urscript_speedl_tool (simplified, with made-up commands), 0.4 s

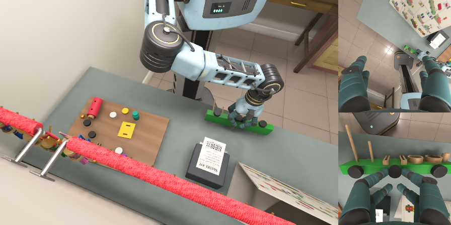R 278 606 324, -1 100 -5, 97 0 -26, 23, tips 18 -19 131, 19 20 131, -19 13 129, -19 -12 129. L 523 202 285, 0 100 0, -97 0 -24, 112, tips 19 66 131, 19 -66 131, -19 -66 131, -19 66 131. Base. Camera 1463, 2 86 51, 100 -3 0

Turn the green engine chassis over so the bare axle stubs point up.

right: speedl(in_tool([-0.032, 0.000, 0.001, 0.00, 0.00, 0.00]), a=5)
right: rq_move(237)
right: set_thumb([0.000, 0.003, -0.001])
right: set_index([0.000, 0.000, 0.000])
right: set_middle([0.000, 0.000, 0.000])
right: set_ring([0.000, 0.000, 0.000])
left: speedl(in_tool([0.000, 0.000, 0.000, 0.00, 0.00, 0.00]), a=5)
left: rq_move(0)
left: set_thumb([0.000, 0.000, 0.000])
left: set_index([0.000, 0.000, 0.000])
left: set_middle([0.000, 0.000, 0.000])
left: set_ring([0.000, 0.000, 0.000])
set_base([0.000, 0.000, 0.000])
